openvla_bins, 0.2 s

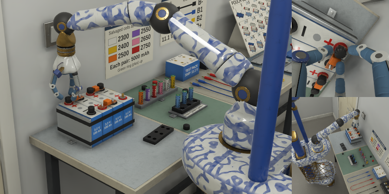R -265 -8 1661, -2 90 43, -76 -30 58, 32, tips 0 -25 147, 21 13 147, -20 11 146. Base. Camera 853, 2 -90 -43

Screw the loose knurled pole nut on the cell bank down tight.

128 128 128 128 128 128 67 128 127 127 129 128 128 125 129 128 128 128 128
